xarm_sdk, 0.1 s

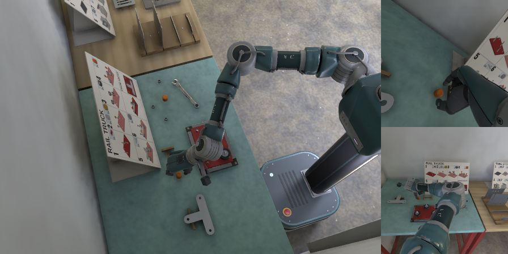R 668 -77 35, 1 0 -100, 98 -20 1, 23, tips 15 20 124, 15 73 125, 7 43 74, -10 40 66, -21 39 59. Base. Camera 730 291 1245, -12 -40 -91, -96 29 0
arm.set_servo_cartesian([667.6, -76.9, 35.3, 179.7, 0.0, 78.4])
arm.set_gripper_position(202)
arm.move_thumb(15.1, 20.3, 124.2)
arm.move_index(14.9, 72.8, 125.4)
arm.move_middle(6.5, 43.5, 74.0)
arm.move_ring(-9.8, 40.2, 65.9)
arm.move_little(-21.5, 39.2, 59.4)
base.move(0.0, 0.0, 0.0)

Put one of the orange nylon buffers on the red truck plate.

arm.set_servo_cartesian([668.0, -76.3, 22.7, 179.7, 0.0, 78.3])
arm.set_gripper_position(156)
arm.move_thumb(15.1, 24.3, 124.2)
arm.move_index(14.9, 68.0, 125.4)
arm.move_middle(6.5, 43.4, 73.4)
arm.move_ring(-9.9, 40.4, 65.1)
arm.move_little(-21.1, 39.1, 59.0)
